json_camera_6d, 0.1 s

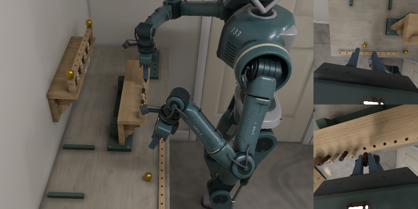R -47 -128 1495, -2 76 64, 3 -64 76, 14. L -10 125 1203, -36 67 65, 20 -62 76, 36. Base. Camera 1094, 2 -77 -64
{"right": {"position": [-0.047, -0.128, 1.495], "rotation": [-0.999, -0.031, 0.009, 0.027, -0.644, 0.764], "gripper": 0.014}, "left": {"position": [-0.010, 0.125, 1.203], "rotation": [-0.911, -0.402, -0.094, 0.197, -0.624, 0.756], "gripper": 0.036}, "base": [0.000, 0.000, 0.000]}

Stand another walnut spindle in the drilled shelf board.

{"right": {"position": [-0.052, -0.114, 1.502], "rotation": [-0.999, -0.034, 0.006, 0.026, -0.642, 0.766], "gripper": 0.000}, "left": {"position": [-0.010, 0.125, 1.203], "rotation": [-0.911, -0.402, -0.094, 0.197, -0.624, 0.756], "gripper": 0.036}, "base": [0.000, 0.000, 0.000]}
